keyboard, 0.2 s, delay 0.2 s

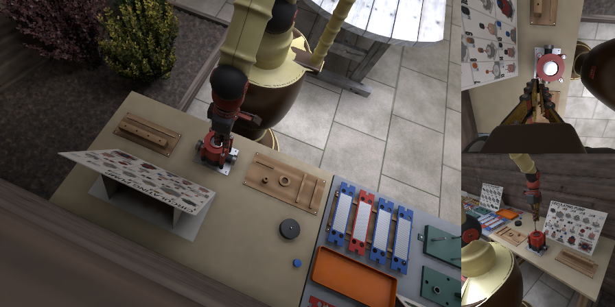R 38 729 379, 1 100 -1, 30 0 95, 4. Base. Camera 1756, 8 91 42, 100 -8 0

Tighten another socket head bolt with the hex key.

> d1 s2 q25 x4
